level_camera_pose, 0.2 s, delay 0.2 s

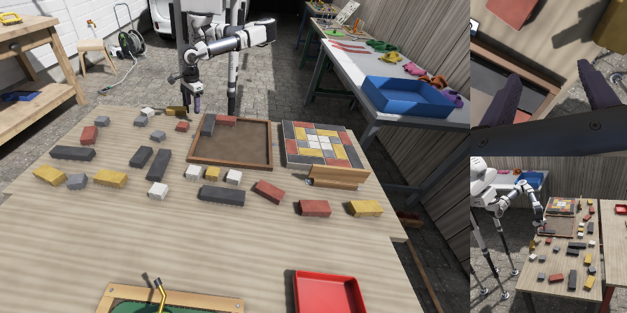R -162 517 897, -1 100 0, -64 -1 77, 64. Base. Camera 1405, 4 68 74, 100 -6 0
R459629474499600500436499577064 B500500500

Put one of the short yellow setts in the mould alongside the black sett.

R447629483499600500461499592064
